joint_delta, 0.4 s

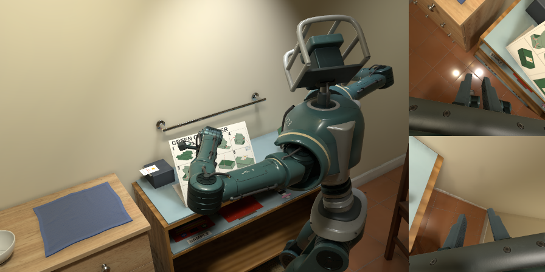R joints 75 125 -91 90 55 -48 -23, 144 -832 1032, 12 -72 -68, 10 -67 73, 40. L joints 105 64 -99 134 79 -81 71, 396 222 1038, 35 -2 -94, 0 -100 2, 20. Torso joints 423. Base. Camera -173 1117 1765, 45 -77 -46, -88 -47 -7

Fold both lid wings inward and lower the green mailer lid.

R548508488506538432416500 L499500499500499500500500
